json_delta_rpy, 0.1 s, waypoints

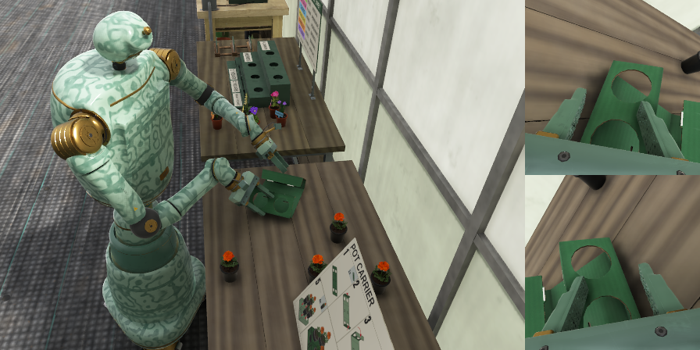R 499 49 868, 75 14 -64, -18 -89 -42, 60. L 504 265 869, 76 -18 -63, 14 -90 42, 60. Base. Camera 831 -1030 1919, -24 74 -63, 95 31 1

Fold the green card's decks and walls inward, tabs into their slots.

{"right": {"position": {"x": -4.7, "y": 21.3, "z": -26.2}, "rotation": {"roll": 9.3, "pitch": 3.0, "yaw": -4.6}}, "left": {"position": {"x": -4.7, "y": -18.2, "z": -23.4}, "rotation": {"roll": -8.4, "pitch": 3.4, "yaw": 4.4}}}
